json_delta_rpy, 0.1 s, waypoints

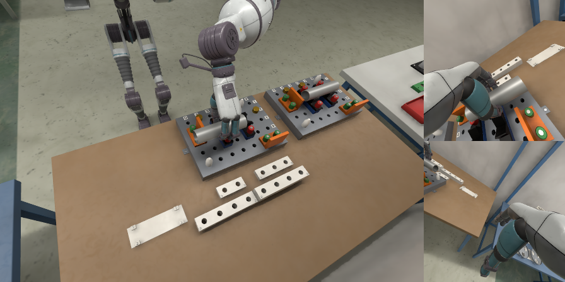R 543 -404 315, 0 0 -100, 100 0 0, 119, tips 21 -14 152, 30 130 154, 6 130 155. L 859 168 167, 1 0 -100, -100 -5 -1, 41, tips 22 -26 153, 34 -87 155, 9 -87 154. Base. Camera 1169 -41 674, -45 27 -85, 38 92 9

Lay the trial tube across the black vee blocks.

{"right": {"position": {"x": -0.2, "y": -0.2, "z": 0.6}, "rotation": {"roll": -0.1, "pitch": 0.1, "yaw": 0.0}, "thumb": {"thumb_x": 0.0, "thumb_y": 0.1, "thumb_z": 0.0}, "index": {"index_x": 0.0, "index_y": -0.1, "index_z": 0.0}, "middle": {"middle_x": 0.0, "middle_y": -0.1, "middle_z": 0.0}}, "left": {"position": {"x": -46.6, "y": 70.1, "z": -12.4}, "rotation": {"roll": -0.2, "pitch": 0.5, "yaw": -0.2}, "grip": 0.22, "thumb": {"thumb_x": 2.9, "thumb_y": -31.8, "thumb_z": -9.1}, "index": {"index_x": -2.0, "index_y": 18.5, "index_z": -5.0}, "middle": {"middle_x": -0.7, "middle_y": 15.3, "middle_z": -5.1}}, "base": {"forward": 0.0, "left": 0.4, "turn_left": 0.0}}
